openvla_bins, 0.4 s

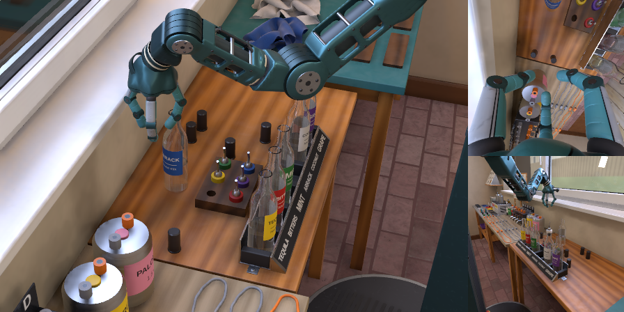R -157 -60 1521, -3 80 60, 85 33 -40, 43, tips 0 -30 152, 26 15 152, -25 15 153. Base. Camera 1174, 3 -80 -60

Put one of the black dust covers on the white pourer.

127 151 146 128 128 128 74 128 128 128 128 128 128 128 128 128 128 128 128
